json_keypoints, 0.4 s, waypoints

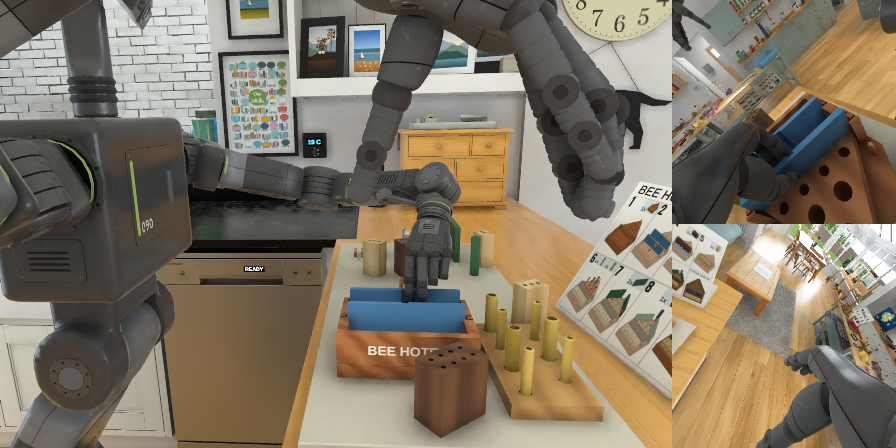R 457 -437 365, 0 0 -100, 97 -24 0, 96, tips 15 -12 123, 21 106 124, 4 106 125, -13 107 122, -28 104 102. L 488 65 97, -7 -16 -98, 24 95 -17, 8, tips 18 -38 124, 21 -63 126, 2 -59 125, -10 -40 66, -22 -39 60. Base. Camera 403 -692 404, -7 97 -23, 100 6 -2
{"right": {"points": [457.5, -436.7, 485.3, 400.7, -423.4, 365.4, 513.4, -450.7, 365.1], "thumb": [15.0, -12.0, 123.1], "index": [21.1, 105.6, 124.2], "middle": [4.0, 106.3, 125.3], "ring": [-12.5, 106.7, 121.6], "little": [-28.1, 104.4, 102.2]}, "left": {"points": [495.7, 84.1, 215.3, 491.0, 77.8, 94.7, 484.2, 51.3, 99.6], "thumb": [17.5, -38.5, 123.9], "index": [21.2, -63.2, 126.4], "middle": [1.7, -59.5, 124.9], "ring": [-9.9, -40.1, 66.3], "little": [-21.7, -39.3, 59.8]}, "base": [0.0, 0.0, 0.000]}

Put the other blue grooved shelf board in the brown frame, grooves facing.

{"right": {"points": [457.1, -436.8, 485.6, 400.3, -423.5, 365.7, 513.1, -450.8, 365.4]}, "left": {"points": [494.1, 83.4, 217.5, 493.4, 87.1, 95.2, 481.8, 42.0, 103.1], "thumb": [15.5, -26.9, 124.0], "index": [23.3, -68.3, 125.5], "middle": [3.8, -69.2, 125.0], "ring": [-10.0, -40.9, 66.3], "little": [-21.4, -39.3, 58.8]}, "base": [0.1, -0.2, 0.000]}
